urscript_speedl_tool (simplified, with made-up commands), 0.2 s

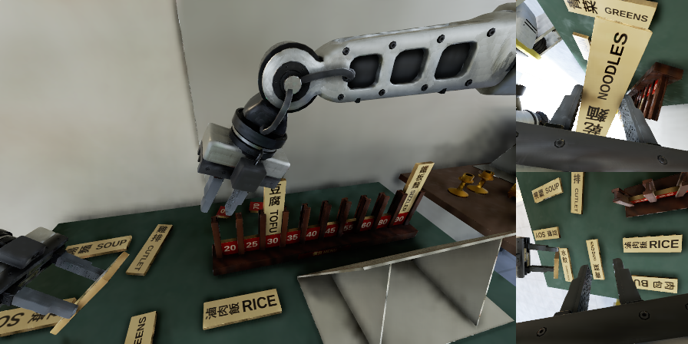R -62 207 245, -45 89 6, 87 42 27, 30. L -281 327 176, 84 54 -8, 0 16 99, 49. Base. Camera 497, 0 51 86, 100 0 0

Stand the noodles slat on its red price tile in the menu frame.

right: speedl(in_tool([-0.066, -0.078, 0.133, 0.32, 0.09, 1.06]), a=5)
right: rq_move(186)
left: speedl(in_tool([-0.104, 0.136, 0.202, 0.18, -0.46, 0.53]), a=5)
left: rq_move(171)
set_base([0.000, 0.000, 0.00])
